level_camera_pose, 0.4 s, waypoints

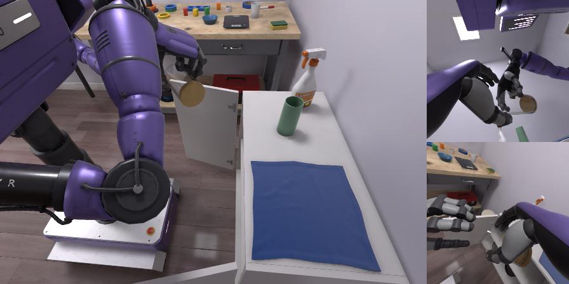R -152 436 734, -9 98 15, 87 1 49, 91, tips 26 22 218, 41 139 219, 11 140 220, -17 75 98, -39 73 89. L -241 451 807, 80 -5 -60, 2 100 -5, 131, tips 26 -3 217, 37 -160 219, 7 -160 219, -22 -161 213, -48 -163 188. Camera 1427, -3 75 66, 100 4 0
R462609433491598515587501549091t500500500i500500500m500500500r500500500l500500500 L440613452580495440502600495131t500500500i500500500m500500500r500500500l500500500

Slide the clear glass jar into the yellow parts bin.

R462609433491599514587501549077t502529497i499486499m500485497r499500500l501500500 L442613450580496440502600496129t500499500l500501500
